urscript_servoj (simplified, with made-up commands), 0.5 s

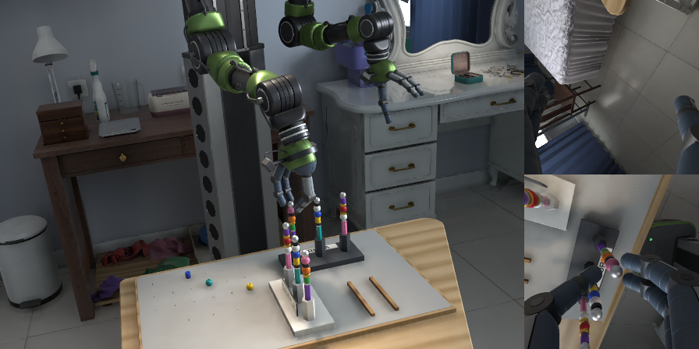R joints 9 18 70 6 -61 166, 587 -299 172, -22 -2 -97, -97 -5 22, 19, tips 0 -18 145, 12 18 146, -12 18 146. L joints 0 -18 119 -2 -100 -3, 438 224 246, 66 0 -76, -75 6 -65, 126, tips 0 75 145, 12 -74 147, -12 -74 147. Torso joints 820. Base. Camera 1452 -957 670, -77 52 -37, 59 81 -9
right: servoj([0.1598, 0.3140, 1.2192, 0.1057, -1.0708, 2.8988])
right: rq_move(216)
right: set_thumb([0.000, -0.018, 0.145])
right: set_index([0.012, 0.018, 0.146])
right: set_middle([-0.012, 0.018, 0.146])
left: servoj([0.0013, -0.3157, 2.0779, -0.0334, -1.7433, -0.0521])
left: rq_move(0)
left: set_thumb([0.000, 0.075, 0.145])
left: set_index([0.012, -0.074, 0.147])
left: set_middle([-0.012, -0.074, 0.147])
set_torso([0.820])
set_base([0.000, 0.000, 0.0000])

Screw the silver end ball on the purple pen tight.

right: servoj([0.1788, 0.3285, 1.1993, 0.4047, -1.2810, 2.0697])
right: set_thumb([0.000, -0.019, 0.145])
right: set_index([0.012, 0.017, 0.146])
